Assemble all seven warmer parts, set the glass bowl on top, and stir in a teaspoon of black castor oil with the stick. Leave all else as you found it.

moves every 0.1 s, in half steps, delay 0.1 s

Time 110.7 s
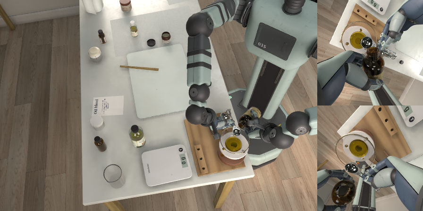C559 R549753384594527523470595511000t512536603i519540605m504542604r491536547e520684441 L565747386491527596524407528042t513489605i518435605m503433606r489437602e641687362

hold
R498500505 L498498505
R498500507 L498498507
hold
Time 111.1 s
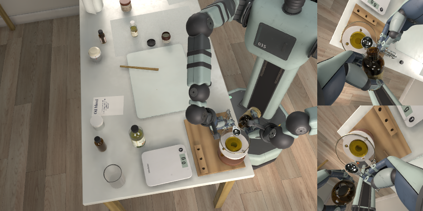C559 R549754384594527523470595511000t512536603i519540604m504542604r491536547e520683441 L565747386491527596524407528042t513489605i518435605m503433606r489437602e641687362

hold
hold
hold
Lt500484498i499508499m501506499r501502500
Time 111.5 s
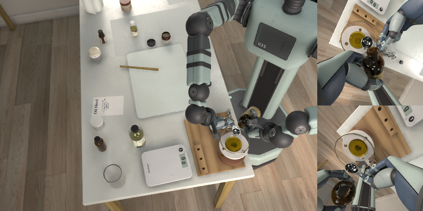C559 R549754385594527523470595511000t511536603i519540604m504542604r491536547e520683441 L565747386491527596524407528042t513489605i518435605m503433606r489437602e641687362

hold
hold
hold
Lt500486498i499508499
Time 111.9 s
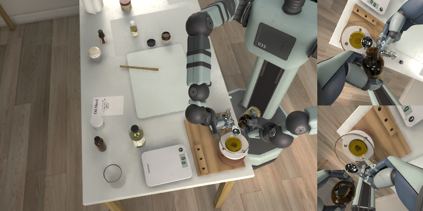C559 R549754385594527523470595511000t511536603i519540604m504542604r491536547e520683441 L565747386491527596524407528042t513488605i517434605m504433606r490436603e641687362

Rt506522490
hold
hold
hold
